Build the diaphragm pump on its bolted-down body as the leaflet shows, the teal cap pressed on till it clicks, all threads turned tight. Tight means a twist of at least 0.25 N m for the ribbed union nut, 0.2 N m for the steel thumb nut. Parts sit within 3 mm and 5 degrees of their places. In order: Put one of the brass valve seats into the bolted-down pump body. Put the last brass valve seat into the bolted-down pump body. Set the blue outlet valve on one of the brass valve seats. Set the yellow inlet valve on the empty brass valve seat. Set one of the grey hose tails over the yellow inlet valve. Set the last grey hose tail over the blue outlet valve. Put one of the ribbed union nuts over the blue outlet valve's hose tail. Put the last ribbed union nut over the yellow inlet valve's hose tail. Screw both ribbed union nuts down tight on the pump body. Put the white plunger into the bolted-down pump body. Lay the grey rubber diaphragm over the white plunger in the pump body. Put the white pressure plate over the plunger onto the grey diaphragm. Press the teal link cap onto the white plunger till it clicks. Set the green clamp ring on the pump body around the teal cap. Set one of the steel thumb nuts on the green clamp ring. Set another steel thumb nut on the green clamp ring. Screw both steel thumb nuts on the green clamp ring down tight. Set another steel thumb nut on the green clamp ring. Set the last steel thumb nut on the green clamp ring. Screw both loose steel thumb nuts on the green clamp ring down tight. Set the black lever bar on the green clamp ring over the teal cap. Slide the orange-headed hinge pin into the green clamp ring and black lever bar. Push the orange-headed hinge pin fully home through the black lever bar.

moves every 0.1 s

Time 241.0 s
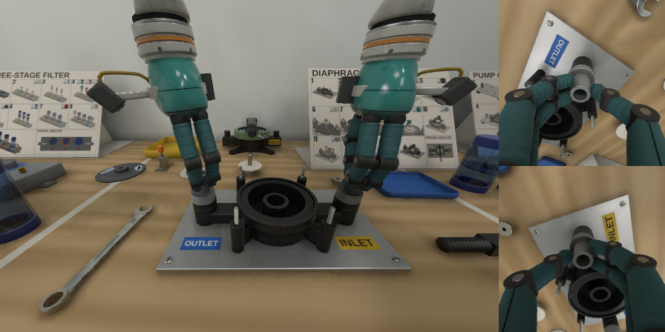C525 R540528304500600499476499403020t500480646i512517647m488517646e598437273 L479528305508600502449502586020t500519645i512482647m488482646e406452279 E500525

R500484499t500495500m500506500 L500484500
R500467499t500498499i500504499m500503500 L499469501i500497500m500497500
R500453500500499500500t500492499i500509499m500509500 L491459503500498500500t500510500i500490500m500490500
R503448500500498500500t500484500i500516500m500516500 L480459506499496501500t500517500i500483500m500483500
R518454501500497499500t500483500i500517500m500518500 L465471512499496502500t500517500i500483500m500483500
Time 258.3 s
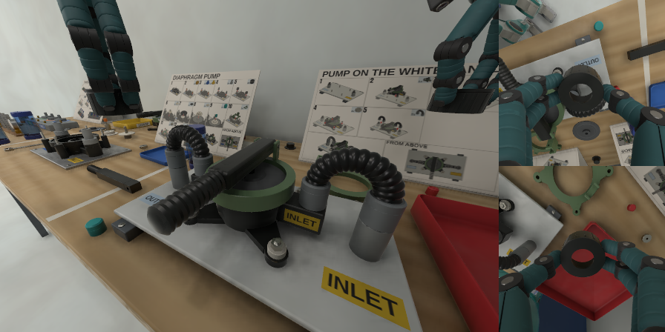C525 R565499307500600500594500535042t500470645i512529647m488528646e618435253 L457499305500600500435500576042t500530645i512470647m488471647e393439267 E500525

R441499498500459500500
R442500498500459500500e468497531
R441500498500460501500e465496529
R441499498500460501500
R444500498500461500500
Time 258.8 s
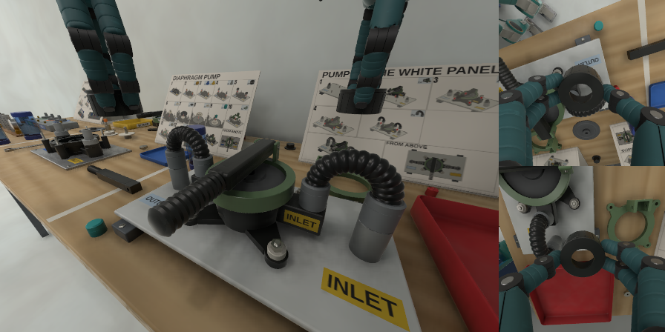C525 R533500305500600500541500591042t500470645i512529647m488528646e600434270 L457499305500600500435500576042t500530645i512470647m488471647e393439267 E500525

R448500498500463500500
R457499499500469501500
R467499499500477501500
R482500499501488501500
R495500500501496500500
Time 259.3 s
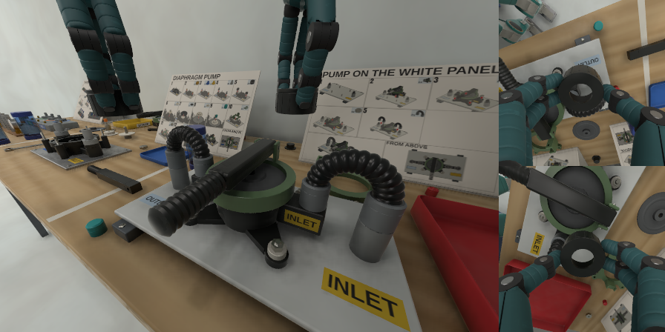C525 R515499305500600500499500600042t500470645i512529647m488528646e584436279 L457499305500600500435500576042t500530645i512470647m488471647e393439267 E500525

hold
hold
hold
B500501500
B501503499
B501504498
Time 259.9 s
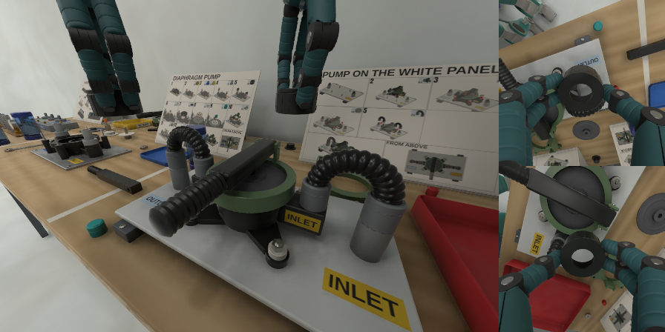C525 R515499305500600500499500600042t500470645i512529647m488528646e584436279 L457499305500600500435500576042t500530645i512470647m488471647e392439266 E500525

B501506498
B502508497
B502510496
B503511496
B503513496
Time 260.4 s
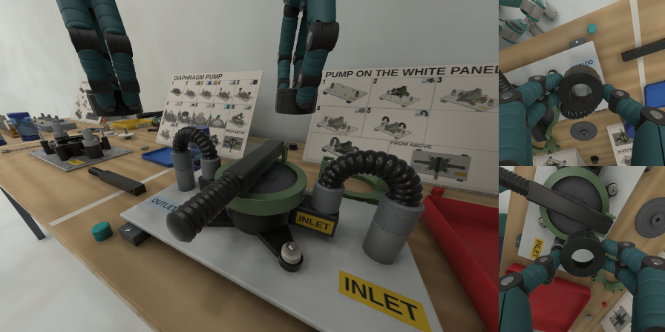C525 R515499305500600500499500600042t500470645i512529647m488528646e585436279 L457499305500600500435500576042t500530645i512470647m488471647e393439266 E500525

L500500500 B503514495
B504516494
B504518493
B504520493
B505521493
